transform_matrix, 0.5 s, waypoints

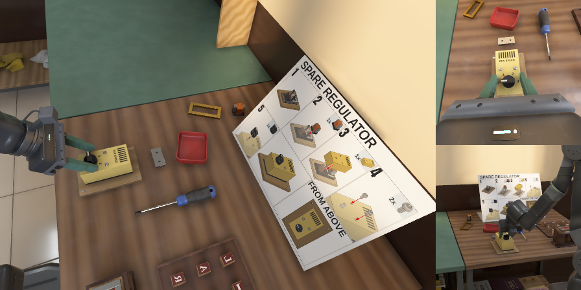R 313 -344 821, 4 -64 -77, -100 -7 0, 50. Camera -70 -470 1363, 52 -27 -81, -30 -95 12
matrix: 0.052 -0.998 0.041 0.313 -0.765 -0.067 -0.640 -0.344 0.642 0.002 -0.767 0.821; gripper: 0.050

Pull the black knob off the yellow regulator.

matrix: 0.052 -0.998 0.040 0.313 -0.765 -0.066 -0.641 -0.344 0.642 0.003 -0.767 0.821; gripper: 0.003
